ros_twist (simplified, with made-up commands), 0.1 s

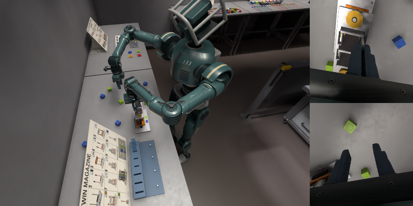R 418 -299 170, -1 0 -100, -57 -82 1, 40. L 422 -29 175, 1 2 -100, 94 -35 0, 3. Base. Camera 626 581 919, -34 -58 -74, -86 51 -1

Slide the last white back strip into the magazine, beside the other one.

right_twist: {linear: {x: 0.000, y: 0.000, z: 0.000}, angular: {x: 0.00, y: 0.00, z: 0.00}}
right_gripper: {position: 0.040}
left_twist: {linear: {x: 0.000, y: 0.001, z: -0.010}, angular: {x: 0.00, y: 0.00, z: 0.00}}
left_gripper: {position: 0.000}
cmd_vel: {linear: {x: 0.000, y: 0.000}, angular: {z: 0.00}}
